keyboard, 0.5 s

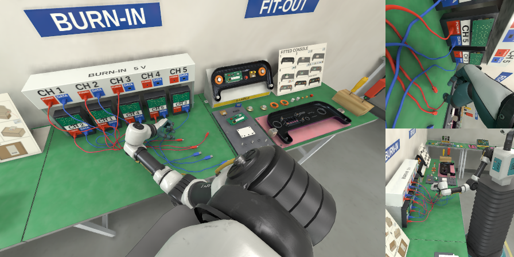R -92 626 492, 72 69 5, -6 -1 100, 11, tips 15 29 124, 15 66 125, 6 43 74, -10 40 66, -21 39 60. Base. Head -49 49. Camera 688, 1 76 65, 100 -2 0

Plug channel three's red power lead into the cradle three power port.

> d2 f12 k1 x1
